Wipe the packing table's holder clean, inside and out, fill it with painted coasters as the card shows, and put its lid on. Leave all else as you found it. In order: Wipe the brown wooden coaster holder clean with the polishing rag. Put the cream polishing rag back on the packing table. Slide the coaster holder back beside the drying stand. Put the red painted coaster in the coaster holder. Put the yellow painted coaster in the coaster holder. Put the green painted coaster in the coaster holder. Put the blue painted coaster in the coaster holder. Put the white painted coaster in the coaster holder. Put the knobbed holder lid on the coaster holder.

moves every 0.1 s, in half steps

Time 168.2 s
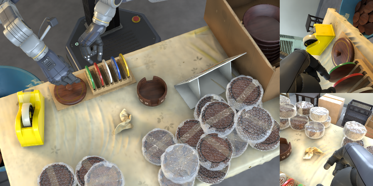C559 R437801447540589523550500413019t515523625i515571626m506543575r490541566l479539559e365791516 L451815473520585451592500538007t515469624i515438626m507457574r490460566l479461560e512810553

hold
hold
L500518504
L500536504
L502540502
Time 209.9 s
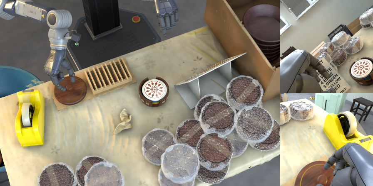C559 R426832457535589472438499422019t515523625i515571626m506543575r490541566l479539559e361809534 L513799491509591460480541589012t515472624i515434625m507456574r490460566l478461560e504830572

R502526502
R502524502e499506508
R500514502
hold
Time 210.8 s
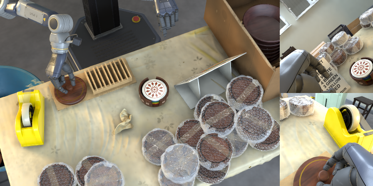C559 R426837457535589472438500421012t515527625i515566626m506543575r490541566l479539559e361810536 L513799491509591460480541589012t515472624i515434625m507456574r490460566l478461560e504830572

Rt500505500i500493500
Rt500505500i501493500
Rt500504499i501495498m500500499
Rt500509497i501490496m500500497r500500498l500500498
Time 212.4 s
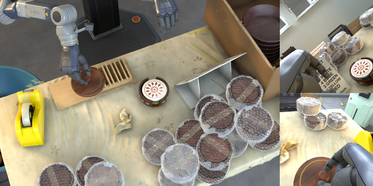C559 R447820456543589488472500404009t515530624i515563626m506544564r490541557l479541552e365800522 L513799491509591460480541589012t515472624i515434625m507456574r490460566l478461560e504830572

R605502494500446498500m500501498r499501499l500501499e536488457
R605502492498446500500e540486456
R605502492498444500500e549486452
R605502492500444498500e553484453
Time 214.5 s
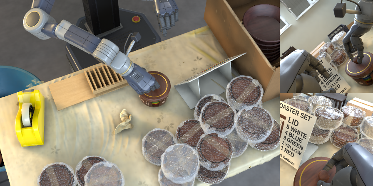C559 R504825452534589531567500426009t515530624i515563626m506545562r490542556l478541551e404793497 L513799491509591460480541589012t515472624i515434625m507456574r490460566l478461560e504830572

R504528502
R502520502
R502516502
R500514502
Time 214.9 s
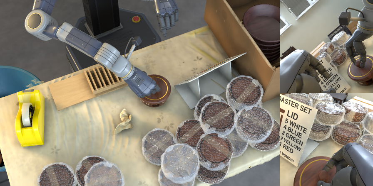C559 R505829452534589531567500426009t515529624i515562626m506545562r490542556l478541551e405796498 L513799491509591460480541589012t515472624i515434625m507456574r490460566l478461560e504830572

R500508502
R500508502
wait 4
Rt500507498i501493498
R502504504t501500500i500499500
Rt500499500i500502500
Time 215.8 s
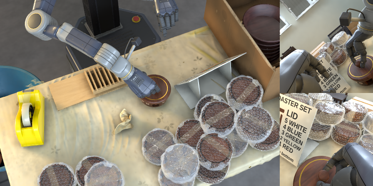C559 R505830452534589531567500426012t516527624i515563626m506545562r490542556l478541551e405796498 L513799491509591460480541589012t515472624i515434625m507456574r490460566l478461560e504830572

Rt500498500i500503500
R500502504t500497500i500505500
R500498504t500492500i500511500m500500502r500499502l500499501
R500480504t499486500i499516500m500499507r500498506l501497503
R500456504t499489500i500515500m500498508r500499505l500498505e499476492
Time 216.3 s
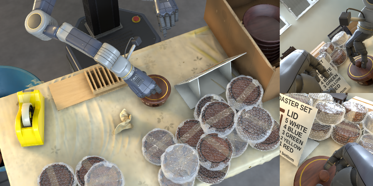C559 R505828452534589531567500426025t516519624i515574625m506544565r490541558l478540552e405796498 L513799491509591460480541589012t515472624i515434625m507456574r490460566l478461560e504830572

R491436507t499497500i500505500m500499507e489466491
R478432516i500498500m500500505r500500502l500500502e478468494
R455434528r500500502l501500502e455478504
R436440538t500501500m500500502r500500502e439486512
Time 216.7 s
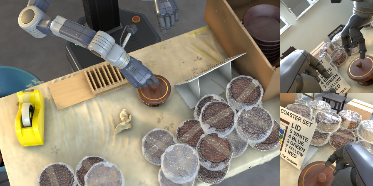C559 R499815455534589530567500426029t515516624i515578625m506543573r490540562l478539556e399789497 L513799491509591460480541589012t515472624i515434625m507456574r490460566l478461560e504830572

R425444545r500500502l501500502e432490518
R423444547r500500502e432488522
R423446547r500500502l500500502
R425444547
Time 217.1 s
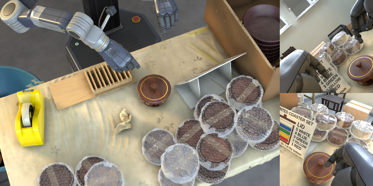C559 R483803464534589530567500426029t515517624i515577625m506543574r490540565l479539559e383787502 L513799491509591460480541589012t515472624i515434625m507456574r490460566l478461560e504830572

R425446547
R430448544e447484529
R457468528
R487488511
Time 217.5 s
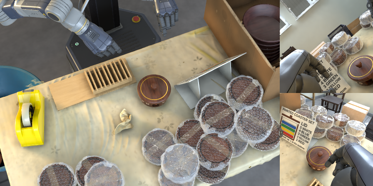C559 R469793472534589530567500426029t515517624i515577625m506543574r490541566l478539560e372784508 L513799491509591460480541589012t515472624i515434625m507456574r490460566l478461560e504830572

hold
hold
hold
R500498504
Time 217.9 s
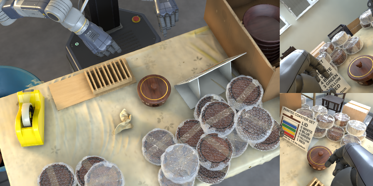C559 R469793472534589531567500426029t515517624i515577625m506543574r490541566l478539560e372784508 L513799491509591460480541589012t515472624i515434625m507456574r490460566l478461560e504830572

R500496504
R500496504
hold
hold
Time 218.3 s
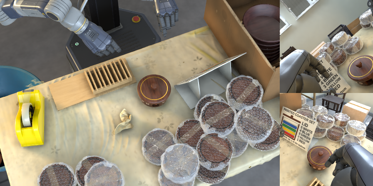C559 R469793473534589531567500426029t515517624i515577625m506543574r490541566l478539560e372784508 L513799491509591460480541589012t515472624i515434625m507456574r490460566l478461560e504830572

hold
hold
hold
hold
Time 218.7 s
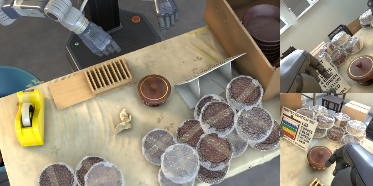C559 R469793473534589531567500426029t515517624i515577625m506543574r490541566l478539560e372784508 L513799491509591460480541589012t515472624i515434625m507456574r490460566l478461560e504830572

hold
hold
hold
hold
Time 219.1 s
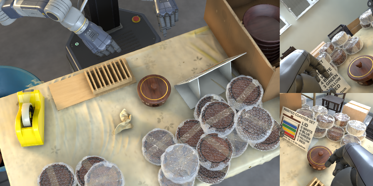C559 R469793473534589531567500426029t515517624i515577625m506543574r490541566l478539560e372784508 L513799491509591460480541589012t515472624i515434625m507456574r490460566l478461560e504830572

done
